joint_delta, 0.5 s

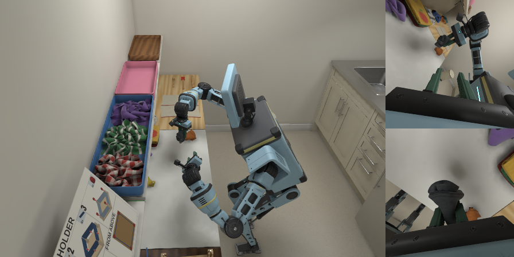R joints 135 39 -88 104 103 -95 13, 497 -166 177, -2 4 -100, 79 -61 -4, 22. L joints 77 43 -22 116 118 -71 14, 449 115 259, -7 -96 -26, -63 -16 76, 38. Torso joints 315. Base. Camera 518 1239 1348, -5 -78 -62, -100 5 2

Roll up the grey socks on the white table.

R478536495495491516529499 L499500500500500500499500 B500500500
